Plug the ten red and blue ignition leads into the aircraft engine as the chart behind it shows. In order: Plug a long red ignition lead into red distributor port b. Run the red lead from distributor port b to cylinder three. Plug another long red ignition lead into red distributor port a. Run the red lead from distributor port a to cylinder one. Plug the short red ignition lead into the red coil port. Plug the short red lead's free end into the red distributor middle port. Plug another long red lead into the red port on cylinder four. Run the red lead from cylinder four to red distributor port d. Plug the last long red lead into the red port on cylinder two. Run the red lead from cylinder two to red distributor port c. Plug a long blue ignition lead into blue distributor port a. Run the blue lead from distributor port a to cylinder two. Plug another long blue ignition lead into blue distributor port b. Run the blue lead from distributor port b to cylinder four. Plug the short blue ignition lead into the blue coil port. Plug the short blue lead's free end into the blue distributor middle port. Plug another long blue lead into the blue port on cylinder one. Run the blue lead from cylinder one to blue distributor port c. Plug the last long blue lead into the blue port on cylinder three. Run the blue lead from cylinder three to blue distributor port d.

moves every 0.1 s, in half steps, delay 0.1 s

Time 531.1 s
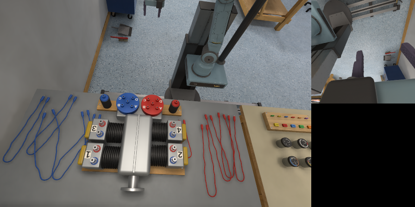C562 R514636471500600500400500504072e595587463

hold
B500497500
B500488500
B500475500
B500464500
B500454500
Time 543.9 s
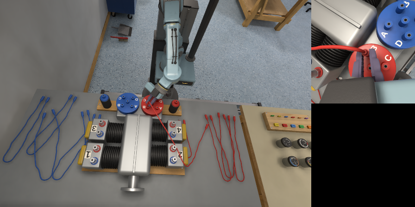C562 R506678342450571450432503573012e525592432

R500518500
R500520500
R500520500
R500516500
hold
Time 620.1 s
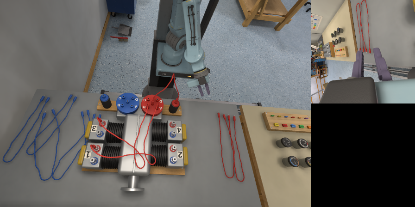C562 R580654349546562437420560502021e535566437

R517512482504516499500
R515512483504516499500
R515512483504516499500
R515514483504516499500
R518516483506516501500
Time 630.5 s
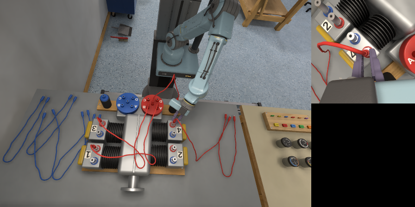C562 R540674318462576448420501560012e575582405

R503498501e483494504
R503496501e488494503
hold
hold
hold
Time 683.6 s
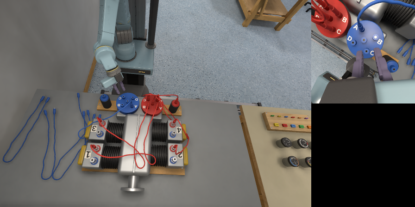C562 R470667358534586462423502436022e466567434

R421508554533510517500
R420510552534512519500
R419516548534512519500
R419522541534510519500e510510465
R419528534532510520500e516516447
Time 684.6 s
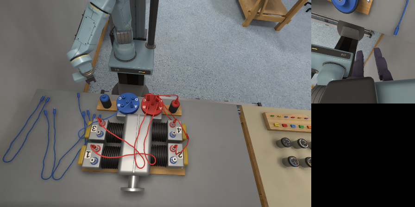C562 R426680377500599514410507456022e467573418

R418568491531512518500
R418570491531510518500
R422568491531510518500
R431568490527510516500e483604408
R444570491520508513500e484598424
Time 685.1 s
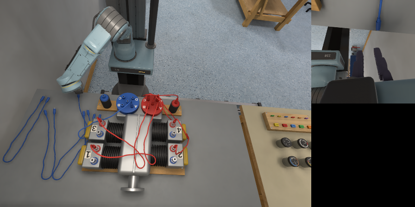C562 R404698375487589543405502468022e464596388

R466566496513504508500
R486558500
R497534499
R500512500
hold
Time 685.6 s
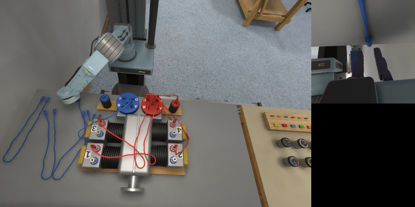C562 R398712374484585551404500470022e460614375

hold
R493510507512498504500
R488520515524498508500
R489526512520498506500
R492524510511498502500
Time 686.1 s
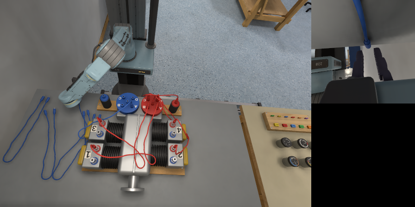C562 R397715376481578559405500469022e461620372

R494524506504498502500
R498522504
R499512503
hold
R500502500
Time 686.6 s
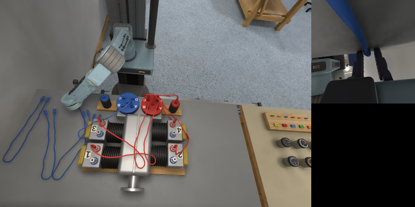C562 R395720377479576561405500468022e461625369

hold
R500502500500500500479
hold
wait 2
R500496500
R500464500
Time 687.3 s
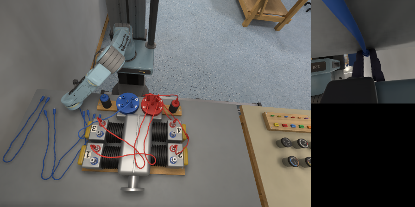C562 R395720377479576561405500468013e461625369

R502426499499500498500e513450523
R507404496494498494500e514428536
R511404491487496492500
R516402487481494486500
R520400482476490482500
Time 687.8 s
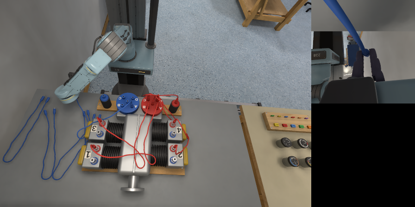C562 R397702376481580557406501467013e463610377

R523398480472490480500
R525398479472490480500e492412584
R526400481472490480500e494424583
R530400476470488479500e491430585
R534406475471488478500
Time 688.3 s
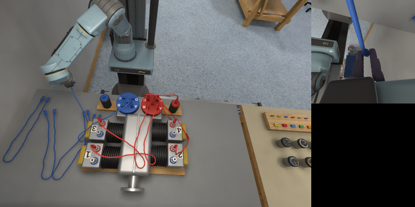C562 R403674371492594534410508456013e461585399

R544408472471490478500
R553418468472490480500
R563426464472490480500
R575438458472490480500
R585448454472490480500
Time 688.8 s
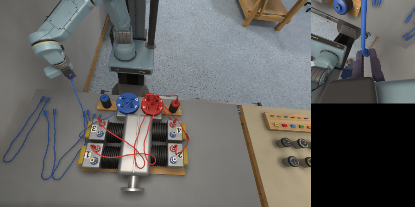C562 R416650363509599508418512445013e460572419

R595458452472490480500
R595472452474490481500
R598484453477492484500e520494516
R600492452480492484500e523498506
R603496450480492487500
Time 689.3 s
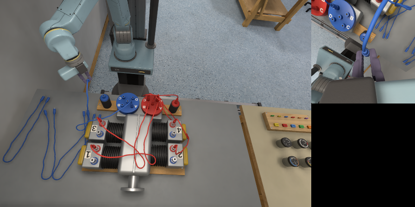C562 R441640350526595486425511434013e463569428

R600498452480494487500
R600500452481494486500
R599504447482494488500
R598508441483494489500
R593508442483494489500
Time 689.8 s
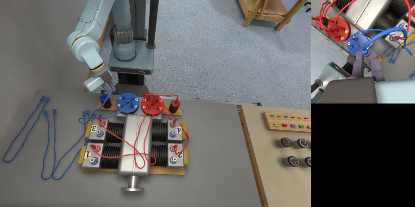C562 R469640337539588472431508428013e468569427

R592512440486494490500e531520463
R587514439487496492500e535524458
R587518432487496492500e533530452
R584520431487496492500e531534449
R580522429488498493500
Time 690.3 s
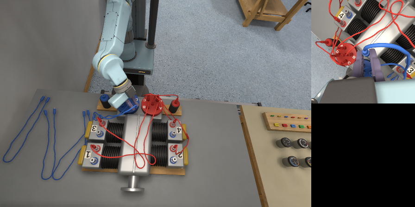C562 R494643321549580464436505424013e476575416

R576524426491498494500
R575528425492498495500
R571530423492498495500
R571530423492498495500
R569532419495500496500
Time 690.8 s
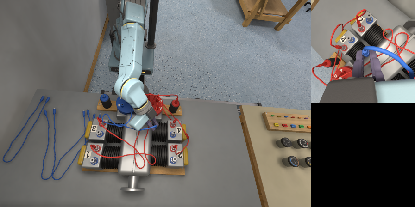C562 R515649301554574460438502421013e485588400

R569534419495500496500
R567534420493498497500
R562540426493498497500
R554546436495500496500
R533554459
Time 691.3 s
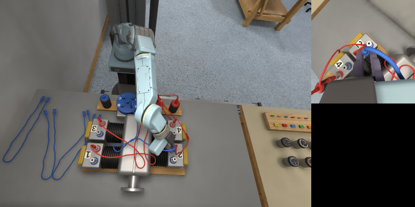C562 R534658281557570457440500420013e493611383

R511556481497500499500e510542482
R501538494
hold
R499502498500500500500
hold
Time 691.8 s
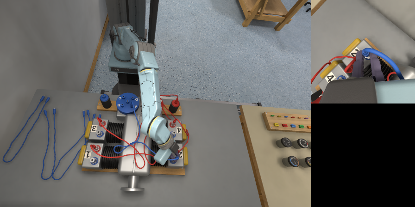C562 R539668276558568456440500420013e495621378

hold
hold
R501506502495500496500
R501512502491500494500
R501512502
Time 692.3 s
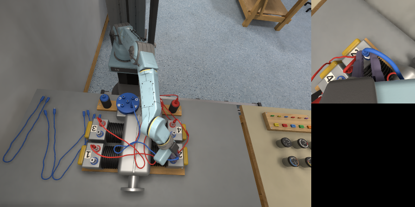C562 R539669275559567455440499420013e495621378

R501510502
R501514502
R500516500
R500518500
R500520500
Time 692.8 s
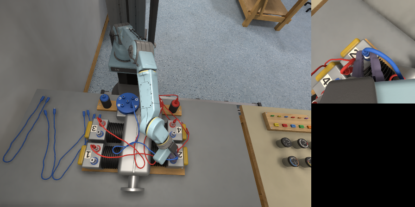C562 R539672276560565453440499420013e494620378

R500522500
R500522500
R500522500
R500520500
R500508500
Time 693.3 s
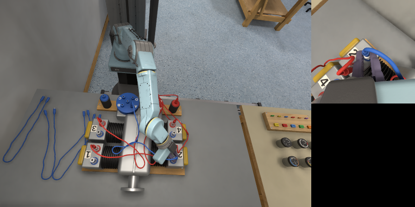C562 R539673276560564452440498420013e494620378

R500498500
R500496500
hold
hold
R500496500500500500510
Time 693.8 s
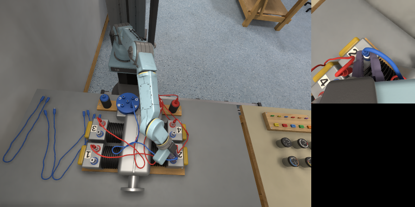C562 R539674276560565454440499420013e494621377

R500496500500500500508
hold
hold
R501502502
R502502506
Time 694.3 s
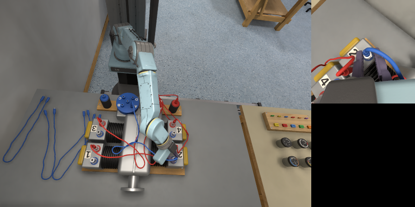C562 R539673276560565454440499420021e494621378

R493484514
R476452522
R457434533502500503500
R441440545506502506500
R430458558513504508500e486426548
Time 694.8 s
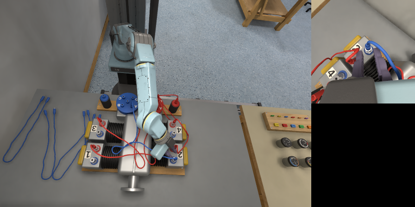C562 R534665280559566454440498420021e492611382

R421476566518506512500
R417486571520506516500
R414488570521504517500
R414488570521504517500
R415488572521506515500
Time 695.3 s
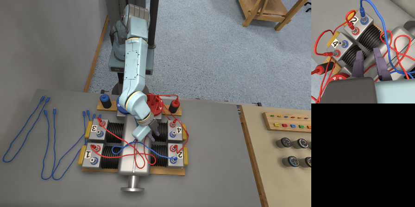C562 R513657298549578462436503423021e487593395

R414488573521506515500
R413488571521506517500e488466541
R414488570521506517500e489470538
R415486572521506517500e484472537
R411488572523506516500e481474534
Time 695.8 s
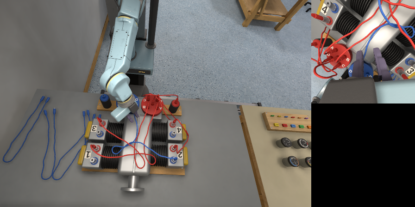C562 R490654317535590475431507428021e482582407

R410492571523506516500e483478528
R408498564523506516500
R403504561524506518500
R400512556524506518500
R399520549525506520500
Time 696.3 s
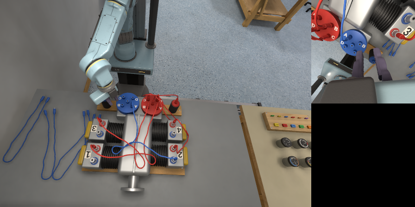C562 R465652335520598492425509434021e476576414

R397528541525506520500
R396536534525508520500e489522462
R398542526524508518500e490530452
R399548518522506519500e486538442
R401552509521506517500e482546435
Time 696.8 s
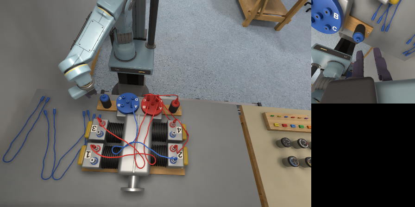C562 R438660345503599512420510441021e472580407

R405556505521506517500
R407560501521506517500
R411560498520506516500
R410562497520506516500
R408562498521506517500
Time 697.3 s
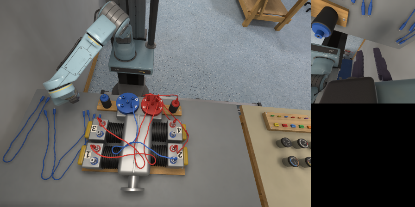C562 R412675346489594531415508448021e465595389

R408562498521506517500e462588439
R410560497520506516500
R411560496520506516500
R410560497518506517500
R418560499517504515500
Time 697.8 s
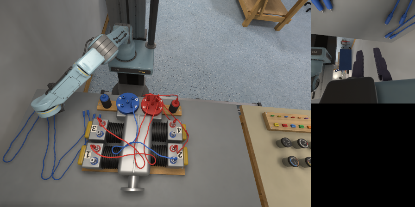C562 R387692345478584550411504454021e452619373

R428562499516504513500
R446566497512504511500
R473564499506502506500
R493548500
R497522499
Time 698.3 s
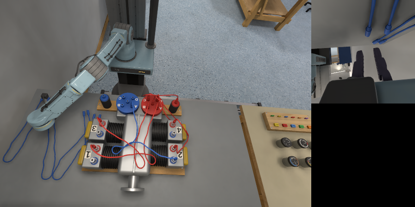C562 R371709345472574561409500458021e439641367

hold
hold
hold
R494512509512502507504
R487526516521504510500
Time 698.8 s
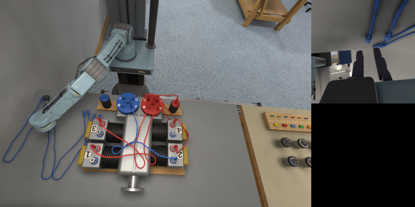C562 R370712345471574561409500458021e439643367

R487532513519502507500
R492526510510500505500
R497524507e501530494
R497522502
R498512501
